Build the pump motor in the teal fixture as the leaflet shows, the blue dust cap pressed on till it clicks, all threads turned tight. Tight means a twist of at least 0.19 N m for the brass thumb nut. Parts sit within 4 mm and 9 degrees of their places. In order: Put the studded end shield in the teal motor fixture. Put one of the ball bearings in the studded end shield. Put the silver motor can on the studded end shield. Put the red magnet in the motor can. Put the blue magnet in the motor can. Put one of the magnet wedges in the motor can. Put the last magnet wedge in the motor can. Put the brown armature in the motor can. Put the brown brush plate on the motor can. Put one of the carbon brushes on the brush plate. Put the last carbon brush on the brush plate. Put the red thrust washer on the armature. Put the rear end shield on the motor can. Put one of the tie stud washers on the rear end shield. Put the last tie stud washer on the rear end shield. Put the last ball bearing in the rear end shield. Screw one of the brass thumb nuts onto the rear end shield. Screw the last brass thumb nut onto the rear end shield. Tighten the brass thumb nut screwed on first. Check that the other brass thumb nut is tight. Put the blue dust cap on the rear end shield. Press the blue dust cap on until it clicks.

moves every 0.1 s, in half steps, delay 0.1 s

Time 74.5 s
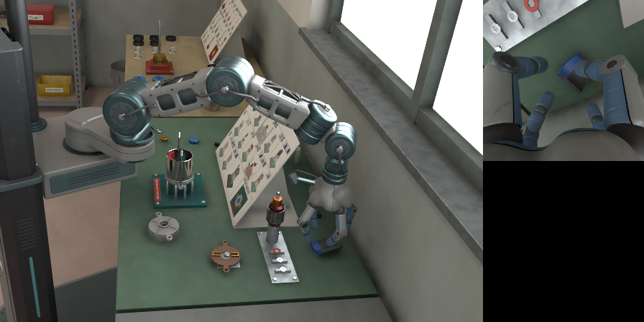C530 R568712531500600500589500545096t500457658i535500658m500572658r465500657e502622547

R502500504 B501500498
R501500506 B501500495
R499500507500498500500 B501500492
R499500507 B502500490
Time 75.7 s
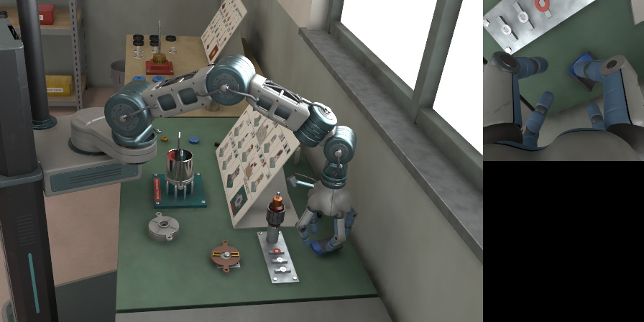C530 R567712526500600500591500542096t500457658i534500658m500572658r465500657e502620544

R506500543500492500500 B505500478
R506500549500490500500 B506500477
R508500550500490500500 B506500477
R505498548500490500500 B505500477
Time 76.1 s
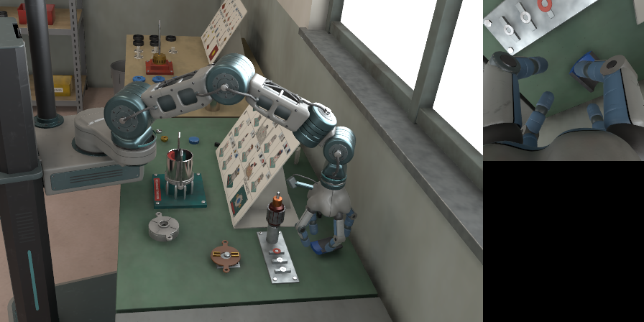C530 R566712526500600499591500542096t500457658i534500658m500572658r465500657e502619542

R506500549500490500500 B505500478
R508500550500490500500 B505500478
R509500549500492500500 B505500479
R508500548502492501500 B504500480
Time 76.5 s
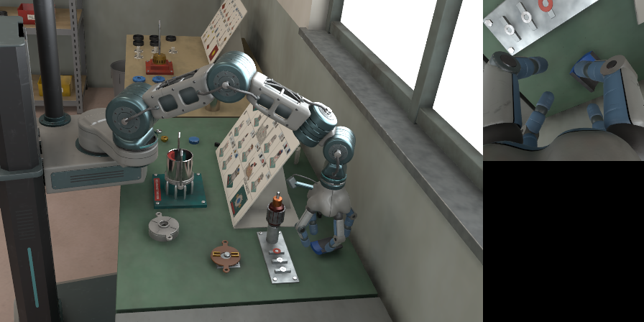C530 R566712526500600499591500542096t500457658i534500658m500572658r465500657e503617541

R506500546503492500500 B504500482
R507500545501492498500 B504500483
R507500542500492500500 B504500484
R507498539500492500500 B503500486
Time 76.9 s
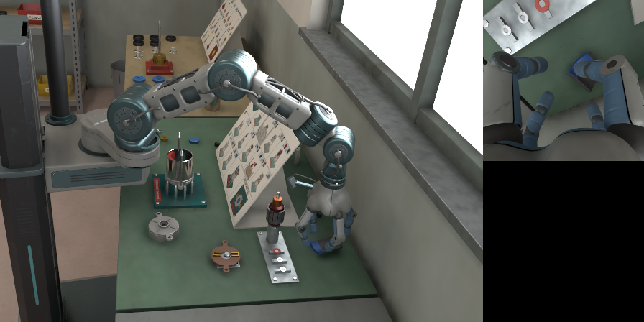C530 R567713527500600500591500542096t500457658i534500658m500572658r465500657e503616541

R506498533500494500500 B502500488
R506500531500494500500 B502500491
R506500528500494500500 B502500493
R507500523 B501500495
